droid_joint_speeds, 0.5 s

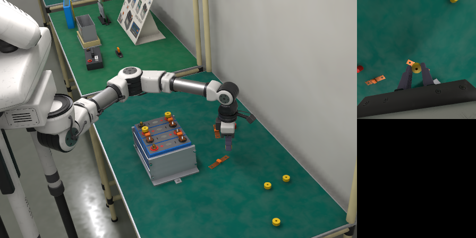R joints -59 90 91 86 90 89 -17, 793 159 87, -1 0 -100, -18 -98 0, 23. Torso joints 641. Base. Camera 643 -1204 1160, -2 82 -57, 100 -4 -8

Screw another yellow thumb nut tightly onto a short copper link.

[-0.32, 0.10, -0.09, 0.34, -0.11, 0.08, -0.72, 1.00, 0.000, 0.000, 0.000, 0.000]
